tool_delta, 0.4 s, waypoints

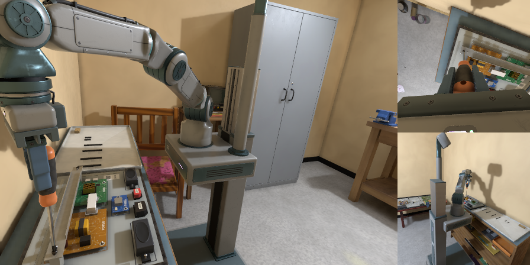R -237 191 308, 2 100 3, -71 -1 70, 31. Base. Camera 417, 3 30 95, 100 -9 0

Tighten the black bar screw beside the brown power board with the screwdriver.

R500503506501499544491 B500500500
